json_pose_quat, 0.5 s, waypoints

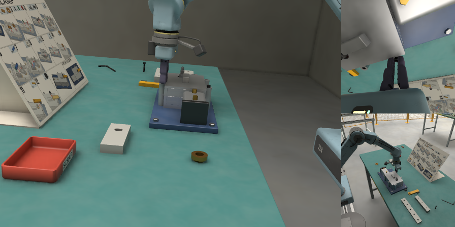R 610 -80 88, 0 0 -100, 13 99 0, 8. Base. Camera 572 902 317, 1 -95 -31, -100 -4 8
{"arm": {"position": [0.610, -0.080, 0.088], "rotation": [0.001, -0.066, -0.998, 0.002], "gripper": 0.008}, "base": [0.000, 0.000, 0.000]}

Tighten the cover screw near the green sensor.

{"arm": {"position": [0.611, -0.083, 0.088], "rotation": [0.002, -0.411, -0.912, 0.003], "gripper": 0.000}}
